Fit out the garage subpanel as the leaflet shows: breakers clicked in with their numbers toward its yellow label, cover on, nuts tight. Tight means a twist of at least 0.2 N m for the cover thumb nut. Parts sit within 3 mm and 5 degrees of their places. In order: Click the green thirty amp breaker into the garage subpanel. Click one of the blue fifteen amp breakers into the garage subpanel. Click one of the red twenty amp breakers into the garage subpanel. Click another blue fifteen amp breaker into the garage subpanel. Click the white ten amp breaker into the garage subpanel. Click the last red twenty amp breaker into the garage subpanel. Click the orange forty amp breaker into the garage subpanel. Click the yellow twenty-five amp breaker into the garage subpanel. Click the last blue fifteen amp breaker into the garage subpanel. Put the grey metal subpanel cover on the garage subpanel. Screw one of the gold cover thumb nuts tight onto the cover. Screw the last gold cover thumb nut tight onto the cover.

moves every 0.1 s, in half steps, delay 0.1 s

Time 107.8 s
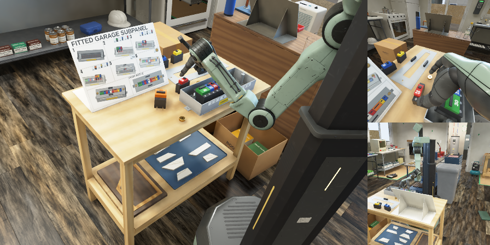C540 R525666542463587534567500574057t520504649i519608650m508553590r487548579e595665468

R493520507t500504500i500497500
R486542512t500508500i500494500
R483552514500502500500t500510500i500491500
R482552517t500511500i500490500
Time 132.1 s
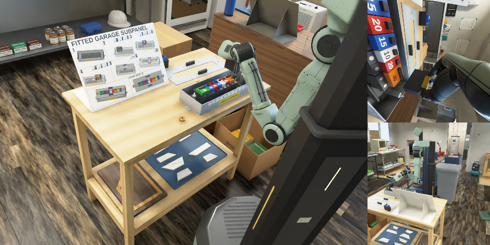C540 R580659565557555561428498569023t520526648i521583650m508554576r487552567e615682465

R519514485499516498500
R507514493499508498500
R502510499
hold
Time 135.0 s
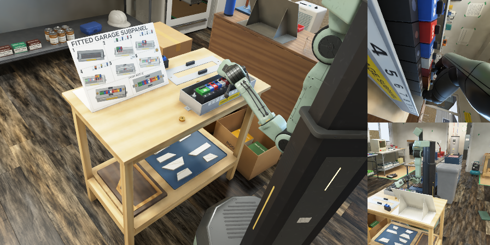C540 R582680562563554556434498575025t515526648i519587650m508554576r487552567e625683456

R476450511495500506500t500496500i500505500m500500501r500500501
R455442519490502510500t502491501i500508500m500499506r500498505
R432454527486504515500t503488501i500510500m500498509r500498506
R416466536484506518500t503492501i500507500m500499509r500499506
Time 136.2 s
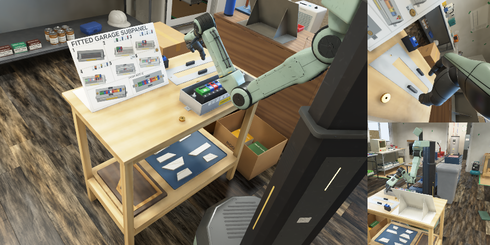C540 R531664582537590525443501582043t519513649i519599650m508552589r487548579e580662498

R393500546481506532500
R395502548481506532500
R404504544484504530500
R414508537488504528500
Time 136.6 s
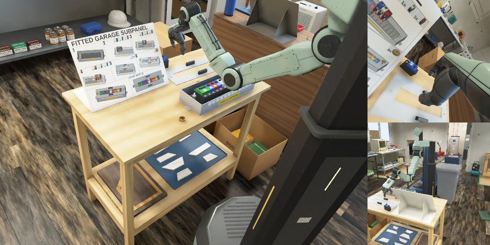C540 R507663591518598509448502585043t519513648i519599650m508552589r487549580e570647510

R434514528491504523500
R457518519497504517500
R478520510500502510500
R491516504499500506500
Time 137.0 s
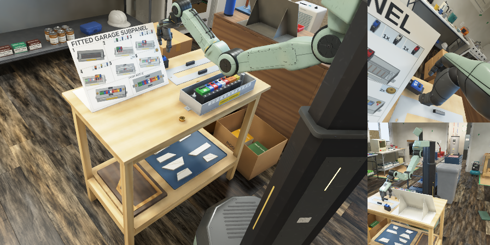C540 R490666597502600500450501587043t519513648i519599650m508552589r487549580e565637516

R498510501
R501506502
hold
hold
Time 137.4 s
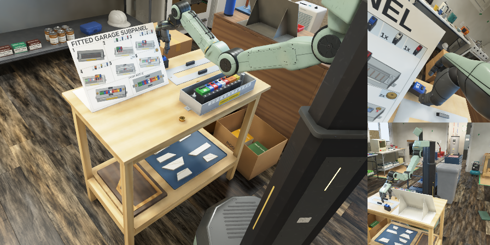C540 R489668598501600499450501587043t519513648i519599650m508552589r487549580e566637516

R500504500t500501500i500499500
R500520500t500504500i500496500
R500536500501502502500t500508500i500493500
R500546500t500510500i500490500
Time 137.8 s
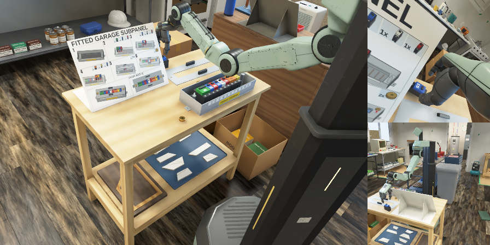C540 R489670598501600500450501587041t519514649i519597650m508552589r487549580e566638516

R500548500t500511500i500489500
R498540501t500510500i501489500
R500532500t500509500i501489500
R502522499t500509500i501489500
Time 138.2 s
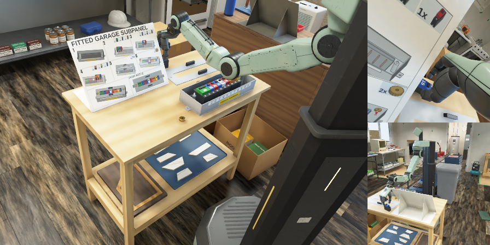C540 R489680598500600500451500587022t519527649i520585650m508552589r487549580e567640514

R500512500t500510500
R501504502t500509500i500495500
Rt501501499i501496499
Rt501509497i502487496m500500498r500500497
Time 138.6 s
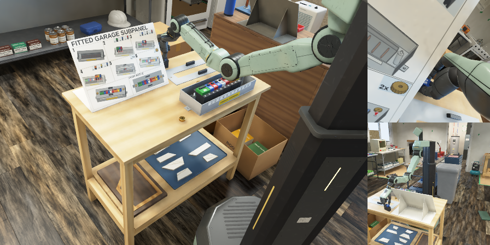C540 R489683598500600500451500587009t519536649i521576651m508552589r487549580e568641514

Rt502517494i504479493m500500496r500500496
Rt502521493i503478492
Rt502522493i503477492m500500496r500500497
R505490497500498500500m500500496r500500497
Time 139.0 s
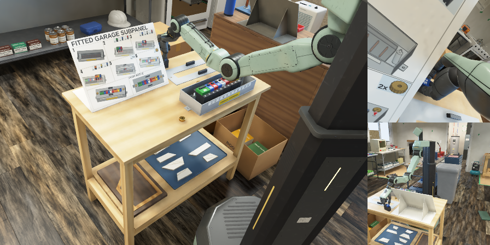C540 R489683598500600500451500587008t519536648i521574650m508552585r487549576e568641514

R512474492500492500500i504478492m500500496r500500497
R526458485500484500500m500500496r500500497
R542448473500474500500m500500496r500501497
R554448458500464500500
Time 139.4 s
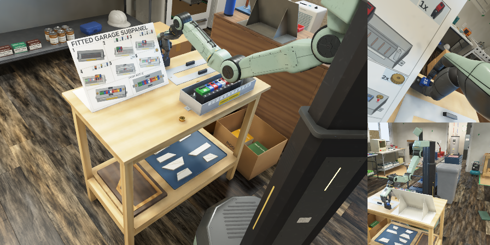C540 R494677596500600501443499582008t519536648i521574650m508553580r487549572e572646513

R558448443499456498500m500501497r500501497
R559450431497450499500
R551452419497446499500
R540458410498442497500t503522493m500501499r499502498
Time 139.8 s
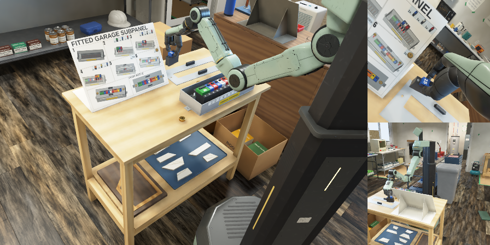C540 R505667584499600501422499562008t519536648i522574650m508553577r487550569e579653511

R526466403498442497500
R511476396496442498500
R492486392496440498500
R476496390496440498500
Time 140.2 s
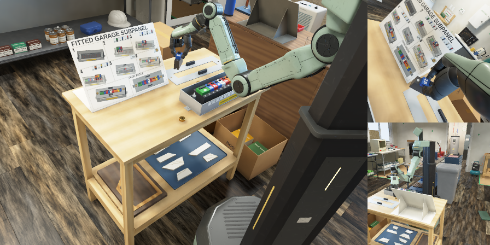C540 R511659563500600502403499524009t519536648i522574650m508554576r486552567e583657508

R459508390496442498500
R446516392496444498500
R437522397497446499500
R432526401497448499500
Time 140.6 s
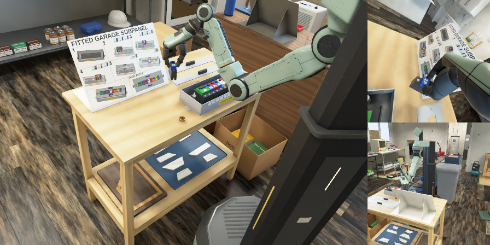C540 R503661539500600501402501480009t519536648i522574650m508554576r486552567e578658503

R429528406497450499500
R425528408498448501500
R424530409498448501500
R422530410498448501500
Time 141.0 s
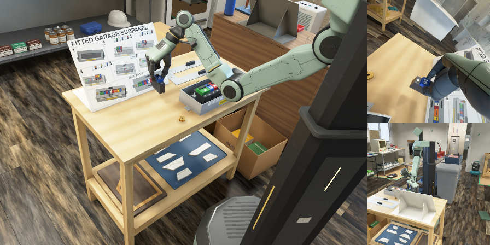C540 R486668516500600501421501439009t519536648i522574650m508554576r486552567e566653495

R424530417498448501500
R428530423498452501500t504522493
R435530430499458503500
R444528439499462503500
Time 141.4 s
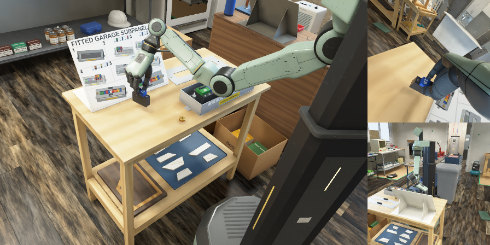C540 R469675498501600500449501414009t519536648i522574650m508554576r486552567e552643490

R456526453499470503500
R469524465501480502500
R481522479500488500500
R490516490
